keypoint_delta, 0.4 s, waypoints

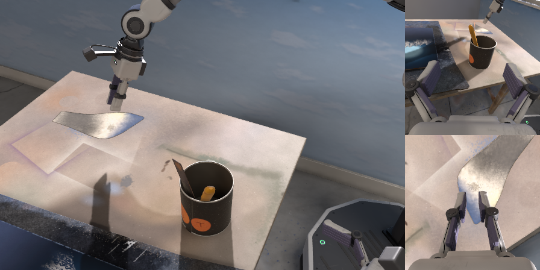R -226 617 809, -36 91 -20, -44 2 90, 20. L 146 506 312, -71 14 69, 69 -6 72, 96. Camera 698, 0 67 74, 100 0 0

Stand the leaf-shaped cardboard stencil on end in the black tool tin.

R469550486473486489472485488 L500500500500500500500500501
